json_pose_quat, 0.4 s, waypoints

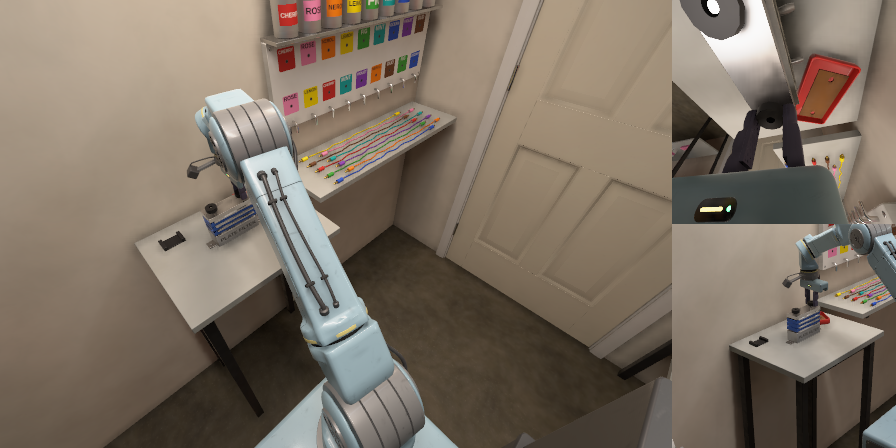R 666 -145 122, 0 0 -100, 100 -7 0, 27. Base. Camera -1 127 634, 52 -50 -69, -70 -72 0
{"arm": {"position": [0.666, -0.145, 0.122], "rotation": [0.000, 0.732, 0.681, 0.000], "gripper": 0.027}, "base": [0.000, 0.000, 0.000]}

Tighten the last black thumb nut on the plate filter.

{"arm": {"position": [0.661, -0.155, 0.122], "rotation": [0.000, 0.958, 0.288, 0.001], "gripper": 0.000}}
